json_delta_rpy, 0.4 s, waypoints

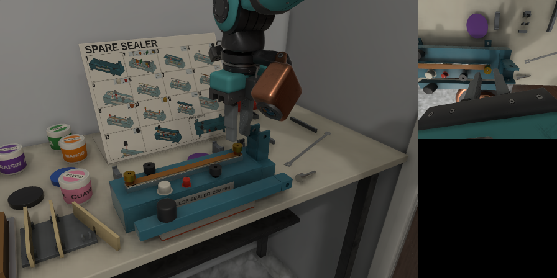R 562 107 112, 0 0 -100, 47 -88 0, 27. Camera 33 313 379, 86 -24 -45, -27 -96 0

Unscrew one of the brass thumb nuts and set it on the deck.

{"arm": {"position": {"x": 0.0, "y": 0.3, "z": -25.8}, "rotation": {"roll": 0.0, "pitch": 0.0, "yaw": 0.1}}}
